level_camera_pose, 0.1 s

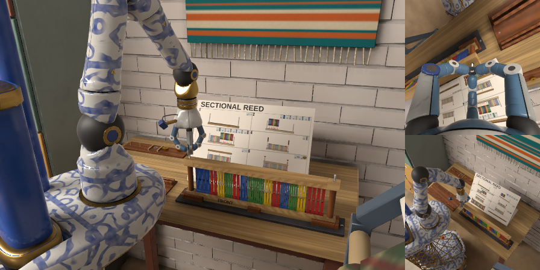R -58 488 1009, -1 100 -1, -13 1 99, 13, tips 0 -15 133, 13 7 133, -12 7 133. Base. Camera 664, -1 39 92, 100 3 0
R485622502499600499487501599013t500500500i500500500m500500500 B500500500

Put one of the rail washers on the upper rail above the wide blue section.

R485623502500600499487501599000t500504498i495497497m505497497
